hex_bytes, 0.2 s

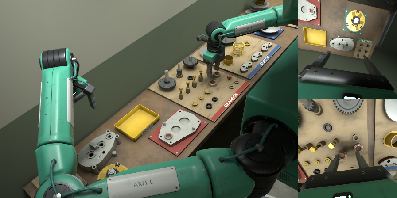R 220 825 1070, 0 100 0, 67 0 75, 53. L -288 617 626, 0 100 1, -66 1 -75, 110. Base. Camera 880, -7 67 74, 99 10 0

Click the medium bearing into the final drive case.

8349648658008008008388007FC7FF800800800000800800800
